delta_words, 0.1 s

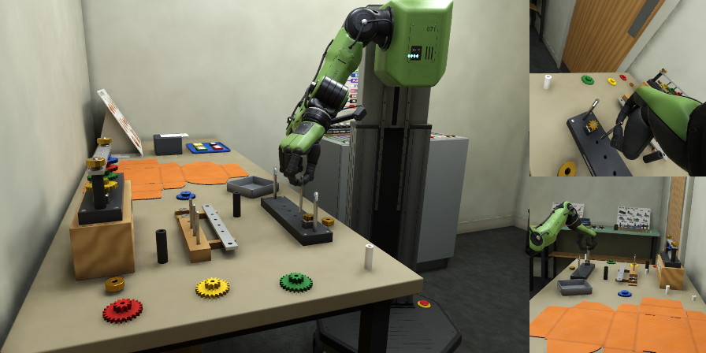R 73 218 774, -6 100 -6, -67 -9 -74, 0, tips 17 37 106, 19 54 107, 7 45 63, -10 43 56. Base. Camera 312, 0 24 97, 100 0 0

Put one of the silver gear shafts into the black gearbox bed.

R right 3 down 1 tipaway 0t501504498i501496498m500500500r500500500 B500500500
